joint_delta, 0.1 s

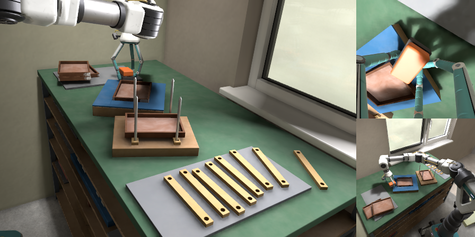R joints 73 61 -67 65 -101 101 -111, 541 -487 857, -19 0 -98, 37 -93 -7, 36, tips 0 -42 199, 4 15 194, -5 14 194. Torso joints 324. Base. Camera -722 -491 1290, 88 -16 -44, -14 -99 8

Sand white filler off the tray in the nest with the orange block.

R503492501513500506518485t500538491i497484496m508472491
